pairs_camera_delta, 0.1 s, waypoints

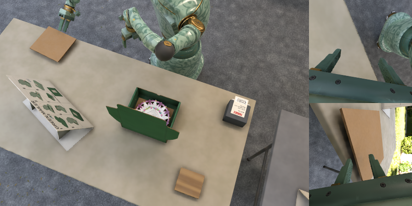R -599 -479 1682, -39 90 22, -25 12 -96, 40. L -128 -356 1509, -6 42 91, 84 -47 27, 92. Base. Camera 2140, 1 -41 -91

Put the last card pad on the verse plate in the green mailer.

R: position x=-2 y=+10 z=+8 rotation rx=+0.0 ry=-0.1 rz=+0.1 | L: position x=+0 y=+0 z=+0 rotation rx=+0.2 ry=-0.3 rz=-0.1 | base forward=+0 left=+0 turn_left=-0.1
